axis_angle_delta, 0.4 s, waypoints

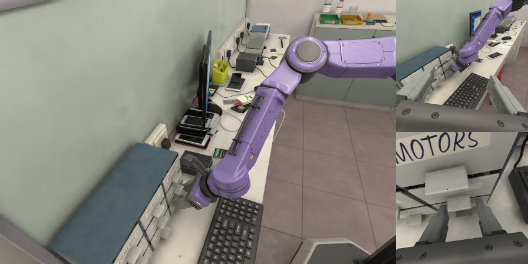R 683 -139 49, 64 -26 -72, -37 -93 0, 51. L 505 170 287, 27 -94 -21, -93 -20 -30, 94. Camera 612 222 609, 2 -76 -65, -100 2 -5

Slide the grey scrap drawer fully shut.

right position: -6.0 2.2 4.1; rotation: 0.36 0.93 -0.01 3.7; gripper: 8.4
left position: 0.1 0.0 0.0; rotation: 0.53 0.85 0.02 0.1
